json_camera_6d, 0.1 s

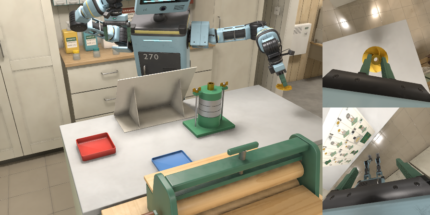R -226 -358 1600, 2 89 45, -98 -6 17, 110. L 636 -128 1595, 45 83 34, -13 44 -89, 27. Base. Camera 794, -2 -89 -45
{"right": {"position": [-0.226, -0.358, 1.600], "rotation": [-0.178, 0.445, -0.878, -0.984, -0.061, 0.168], "gripper": 0.110}, "left": {"position": [0.636, -0.128, 1.595], "rotation": [0.883, -0.358, -0.304, -0.130, 0.436, -0.891], "gripper": 0.027}, "base": [0.000, 0.000, 0.000]}

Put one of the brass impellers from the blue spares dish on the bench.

{"right": {"position": [-0.226, -0.358, 1.600], "rotation": [-0.178, 0.445, -0.878, -0.984, -0.061, 0.168], "gripper": 0.110}, "left": {"position": [0.633, -0.109, 1.609], "rotation": [0.888, -0.371, -0.271, -0.086, 0.444, -0.892], "gripper": 0.000}, "base": [0.000, 0.000, 0.000]}
